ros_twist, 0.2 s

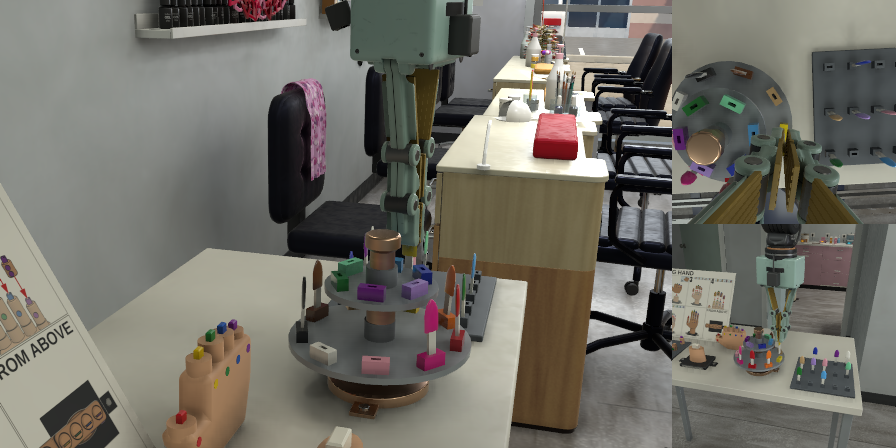R 654 -174 996, 0 -1 -100, -18 -98 1, 2. Camera 515 586 1215, 26 -93 -28, -96 -27 2

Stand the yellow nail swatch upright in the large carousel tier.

twist: {linear: {x: -0.001, y: 0.001, z: -0.007}, angular: {x: 0.01, y: -0.02, z: 0.05}}
gripper: {position: 0.000}
